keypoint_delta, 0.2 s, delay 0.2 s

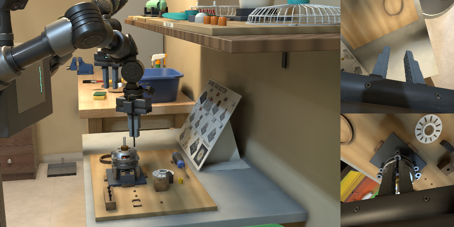R -123 404 1482, -1 100 0, 91 0 -41, 8. L -223 277 1690, 0 100 0, -90 0 44, 27. Base. Camera 558, 0 22 97, 100 1 0

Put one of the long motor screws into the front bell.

R500503498508500499494500505 L500500500 B500500500
